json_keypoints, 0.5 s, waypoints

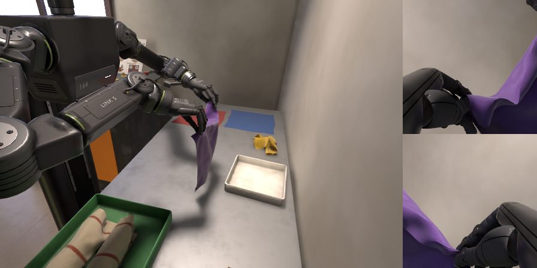R 482 -55 1092, 37 17 -91, 83 39 41, 0, tips 14 32 106, 18 42 105, 5 40 106, -11 39 102, -23 39 92. L 461 148 1079, 44 -16 -88, -83 30 -47, 0, tips 16 -60 95, 18 -71 108, 4 -31 101, -10 -55 102, -24 -56 92. Base. Camera 627 -608 1383, -21 85 -48, 97 26 3
{"right": {"points": [437.6, -75.6, 1201.6, 473.9, -58.9, 1088.0, 490.4, -51.2, 1096.2], "thumb": [13.8, 31.9, 106.4], "index": [18.5, 41.8, 105.4], "middle": [4.8, 40.5, 105.9], "ring": [-10.7, 38.6, 102.4], "little": [-23.3, 39.5, 92.0]}, "left": {"points": [408.4, 167.4, 1185.4, 453.0, 151.4, 1074.7, 469.6, 145.4, 1084.1], "thumb": [16.1, -60.4, 94.8], "index": [17.8, -71.1, 107.9], "middle": [4.0, -30.8, 101.2], "ring": [-10.3, -54.7, 102.4], "little": [-23.6, -56.1, 92.1]}, "base": [0.0, 0.0, 0.000]}

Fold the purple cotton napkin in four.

{"right": {"thumb": [15.9, 64.2, 92.0], "index": [15.6, 26.0, 98.1], "middle": [4.2, 31.5, 101.0], "little": [-23.1, 40.3, 92.0]}, "left": {"thumb": [15.4, -62.7, 93.9], "index": [17.5, -69.3, 107.5], "middle": [3.9, -30.4, 101.0], "little": [-23.5, -56.1, 92.1]}, "base": [-0.1, 0.0, 0.000]}
